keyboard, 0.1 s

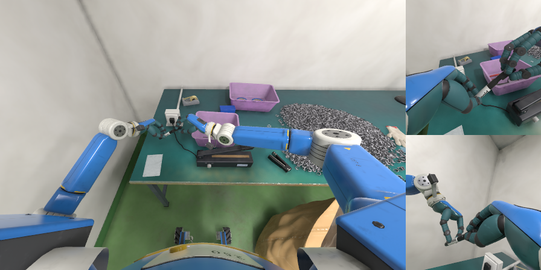R -111 451 433, -82 57 8, -43 -70 57, 5, tips 15 36 124, 21 54 125, 4 59 125. L -194 502 440, 57 82 0, 0 0 -100, 6, tips 16 -38 123, 20 -58 124, 4 -59 123. Base. Head 0 49. Camera 754, 0 75 66, 100 0 0

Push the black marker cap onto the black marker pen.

R> x5 L> x6
